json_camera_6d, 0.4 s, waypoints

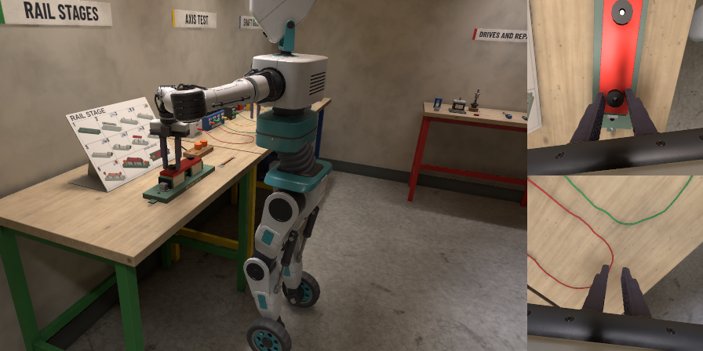R -48 -324 1995, -5 92 38, 97 -4 22, 22. L -335 -35 1336, -5 92 38, 99 10 -12, 37. Base. Camera 588, 5 -92 -38
{"right": {"position": [-0.048, -0.324, 1.995], "rotation": [-0.223, -0.381, 0.897, 0.974, -0.044, 0.223], "gripper": 0.022}, "left": {"position": [-0.335, -0.035, 1.336], "rotation": [0.145, -0.370, 0.918, 0.988, 0.098, -0.117], "gripper": 0.037}, "base": [0.000, 0.000, 0.000]}

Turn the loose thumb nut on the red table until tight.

{"right": {"position": [-0.047, -0.324, 1.994], "rotation": [-0.223, -0.381, 0.897, 0.974, -0.045, 0.223], "gripper": 0.022}, "left": {"position": [-0.335, -0.035, 1.336], "rotation": [0.145, -0.370, 0.918, 0.988, 0.098, -0.117], "gripper": 0.003}, "base": [0.000, 0.000, 0.000]}
